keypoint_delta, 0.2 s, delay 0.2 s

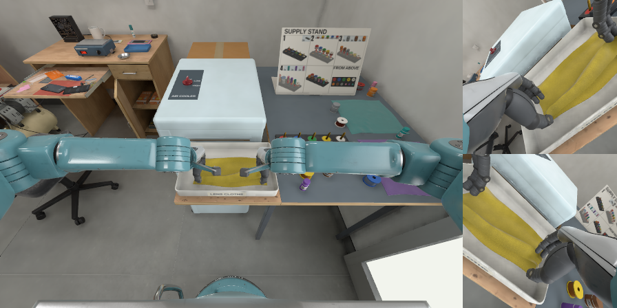R 98 474 308, 0 100 -7, 0 7 100, 38, tips 15 20 124, 21 73 125, 4 74 125. L -102 474 313, 0 100 -7, 0 -7 -100, 38, tips 15 -20 124, 21 -74 125, 4 -74 125. Base. Head 0 50. Camera 519, 0 77 64, 100 0 0

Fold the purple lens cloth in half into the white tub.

R499446500502503517502497508t500500500m500501500 L500446499500504517500497508t500500501i500499500m500500500 B500500500 E499500
